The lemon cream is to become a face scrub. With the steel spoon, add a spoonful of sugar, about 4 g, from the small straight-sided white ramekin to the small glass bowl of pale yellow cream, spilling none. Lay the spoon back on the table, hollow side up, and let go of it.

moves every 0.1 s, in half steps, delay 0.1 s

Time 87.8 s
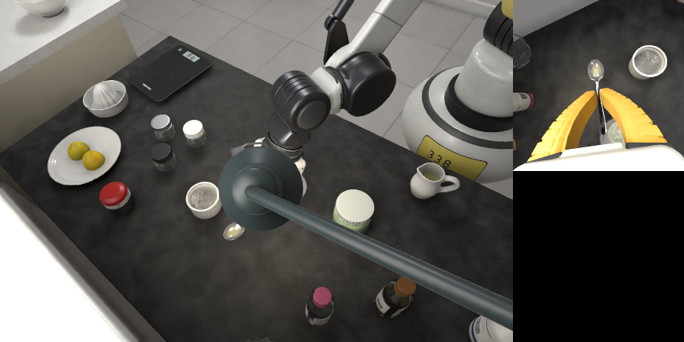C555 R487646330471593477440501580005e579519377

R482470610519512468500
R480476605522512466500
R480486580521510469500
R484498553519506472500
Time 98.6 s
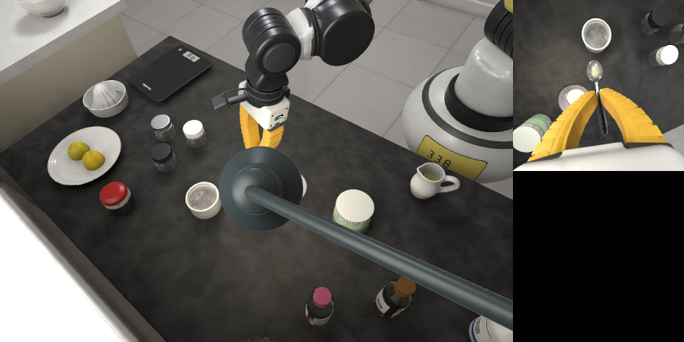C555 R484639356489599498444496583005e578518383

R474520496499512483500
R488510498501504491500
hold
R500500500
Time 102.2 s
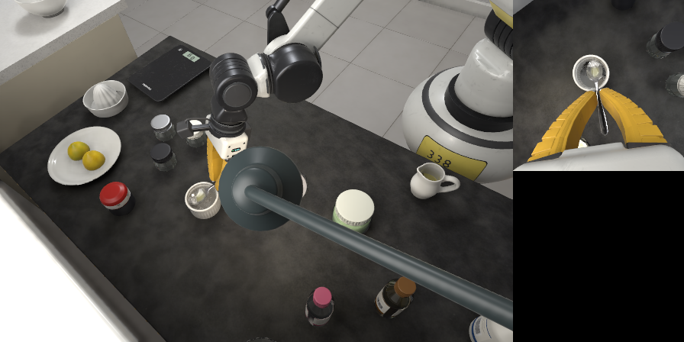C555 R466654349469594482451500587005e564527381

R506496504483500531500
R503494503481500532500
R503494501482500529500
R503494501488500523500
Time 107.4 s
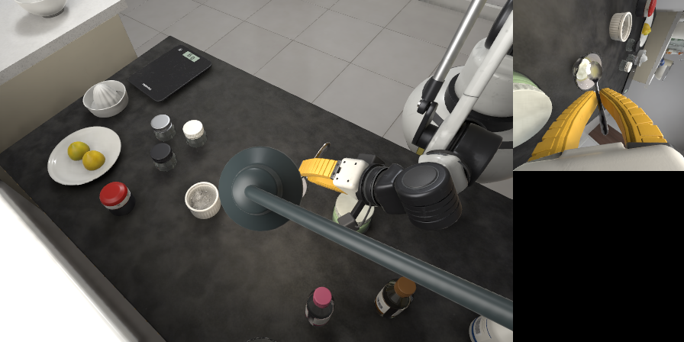C555 R513642347442557558432426505005e586525353

R494494516471500493500
R490488526446500486500
R485488526429500481500
R474496496420502482500
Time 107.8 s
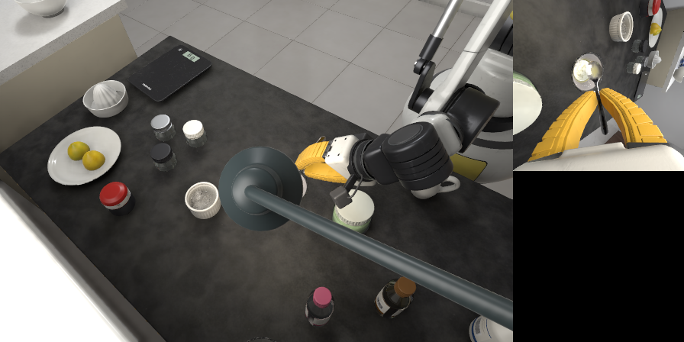C555 R511641350448575541427436524005e591518365

R467506453425506487500
R457516412430512489500
R451524391432516490500
R449530382436516488500
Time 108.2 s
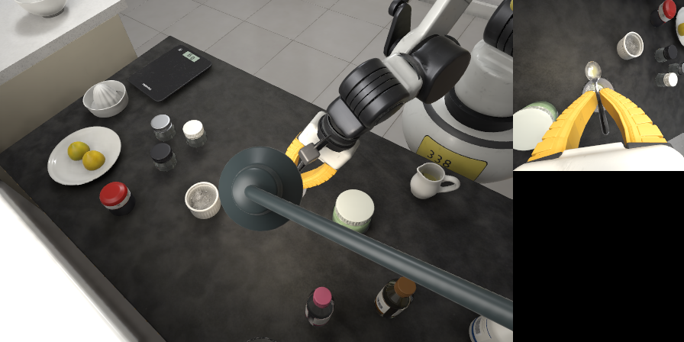C555 R504643339457590500425465556005e595512379

R453532387440514487500
R464542411451510488500
R474554439466508491500
R486560467481504495500
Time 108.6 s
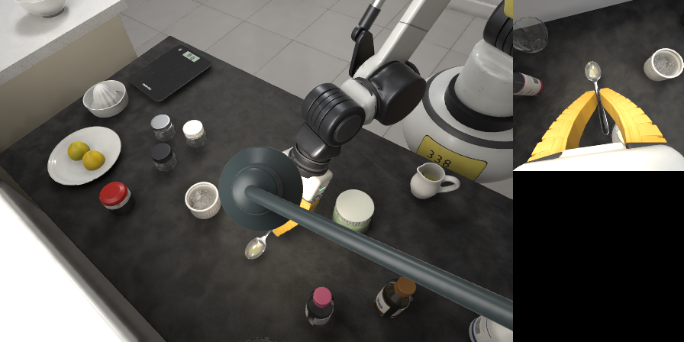C555 R495651318463588470430495571005e581519373

R494556487
R501544497
R500530500
R500516500
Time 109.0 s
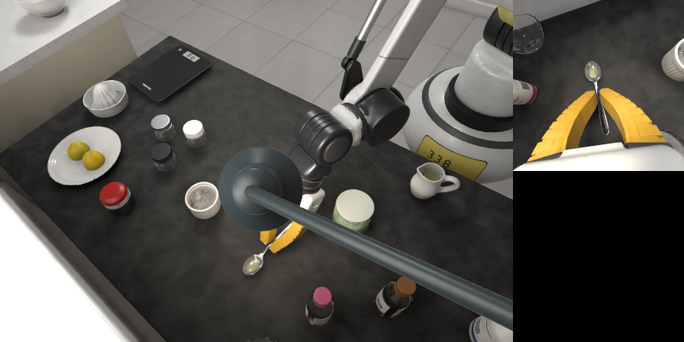C555 R494662315464587465431500572005e571526368

R500506500
hold
hold
R500500500
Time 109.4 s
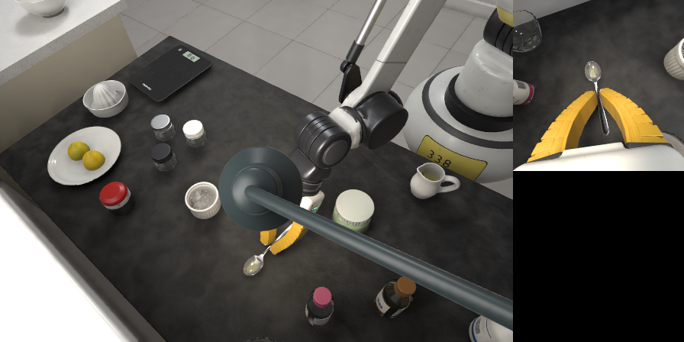C555 R494663315464587466431500572005e570528367

hold
hold
hold
R500500500
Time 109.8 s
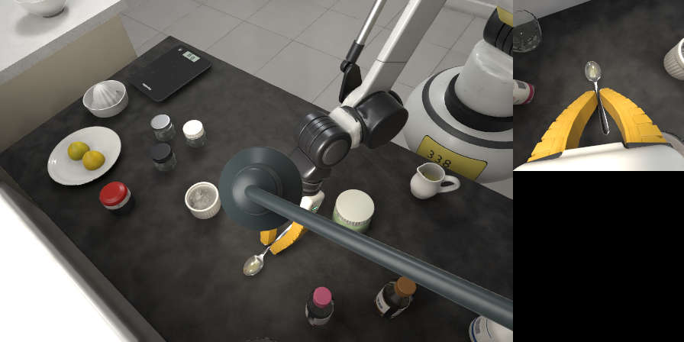C555 R494663315464587466431500572005e570527367

hold
hold
hold
R500500500500500500522
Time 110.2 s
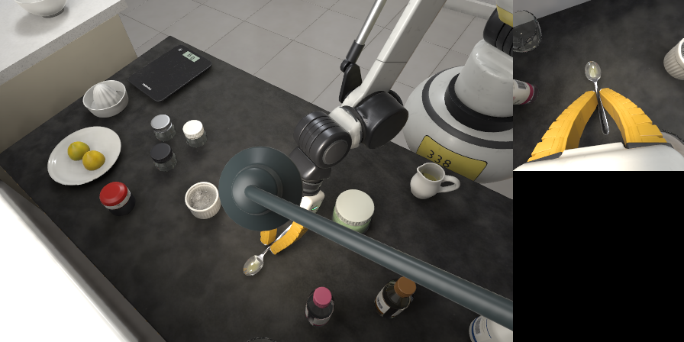C555 R494663315464587466431500572005e570527367

hold
hold
hold
hold
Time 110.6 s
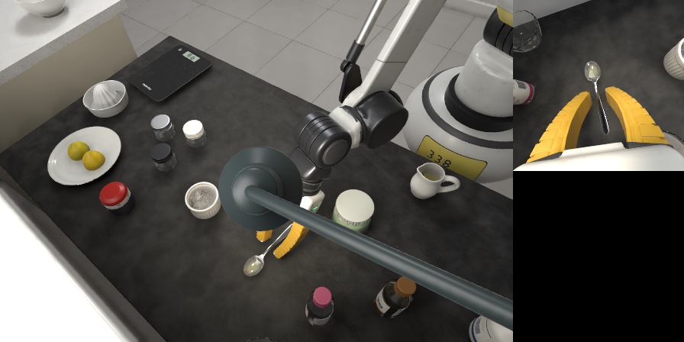C555 R494663315464587466431500572029e570527367

hold
R500498500
R500490500
R502478499500500500540
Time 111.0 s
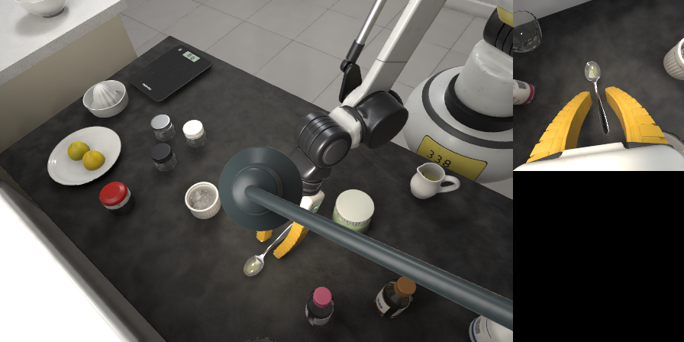C555 R494662315464587466431500572029e570527367

R506456504500500500540
R512436508500500500540
R522424515498500501540
R529422518498500501535
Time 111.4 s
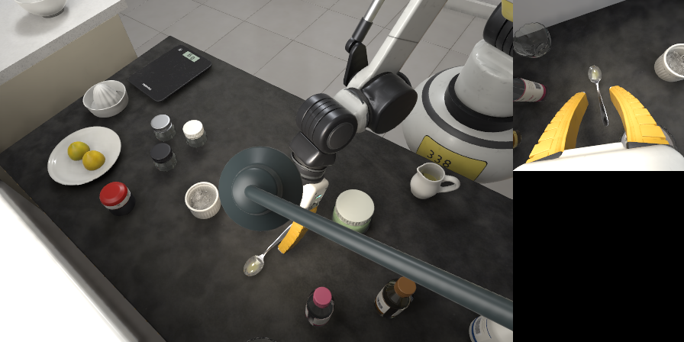C555 R496652316464587466431500572057e577522371

R530426520
R527438517
R518458512
R509480507
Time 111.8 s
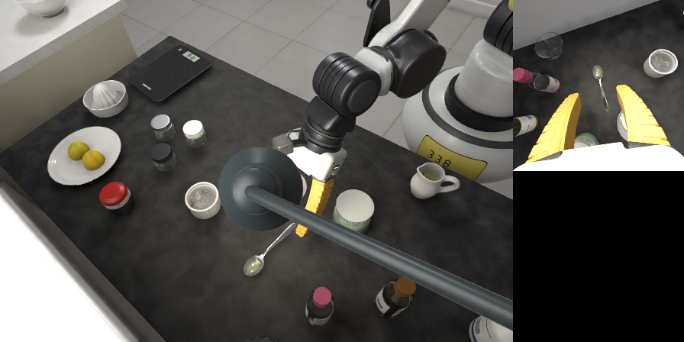C555 R502636320464587466431500572080e594512381

R503492501
R500498500
hold
hold
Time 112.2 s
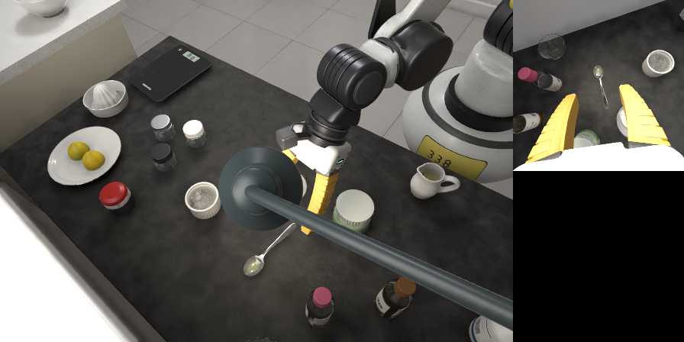C555 R502636321464587465431500572080e595512382

hold
hold
hold
hold
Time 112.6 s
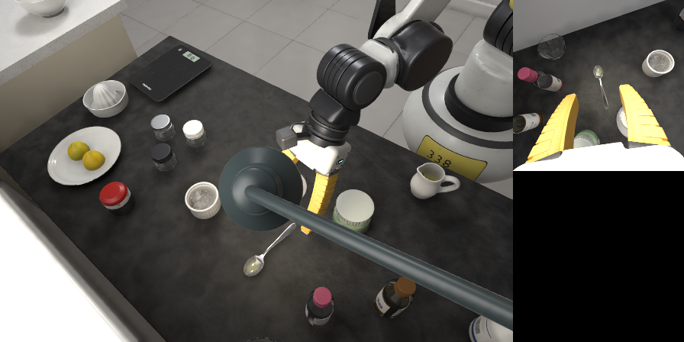C555 R502636321464587465431500572080e595512382

hold
hold
hold
hold
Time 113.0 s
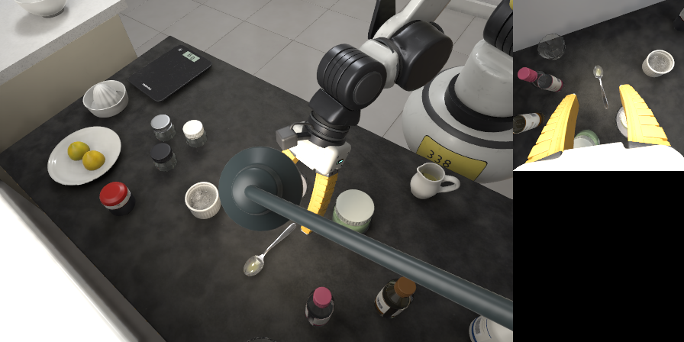C555 R502636321464587465431500572080e595512382

hold
hold
hold
hold
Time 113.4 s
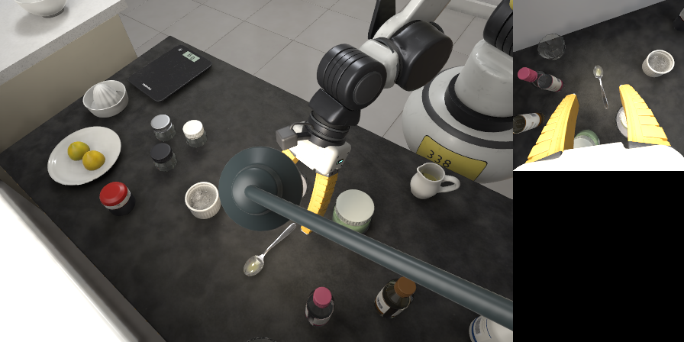C555 R502636321464587465431500572080e595512382

hold
hold
hold
hold
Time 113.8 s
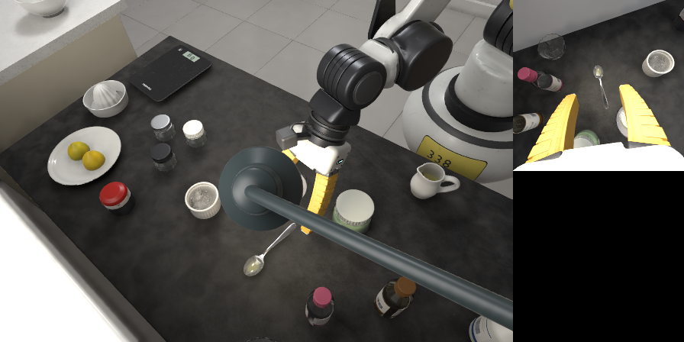C555 R502636321464587465431500572080e595512382

done
